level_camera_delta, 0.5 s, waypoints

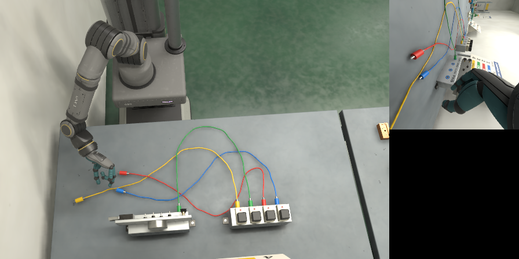R -305 1181 282, -10 64 -76, 97 -9 -21, 17, tips 13 19 104, 13 60 106, 6 36 62. Base. Camera 1282, 0 93 37, 100 0 0

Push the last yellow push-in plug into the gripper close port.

R463516487505576497501t501500500i500500499m500500500 B500500500
